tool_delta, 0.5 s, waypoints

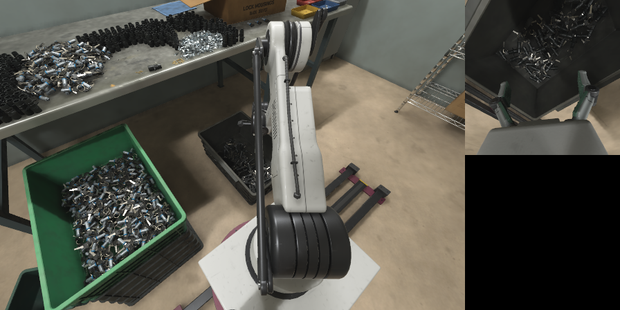R 135 863 732, 0 100 0, -9 0 100, 126. Camera 1182, 0 80 59, 100 0 0

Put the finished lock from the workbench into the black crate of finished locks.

R500500480500500500500
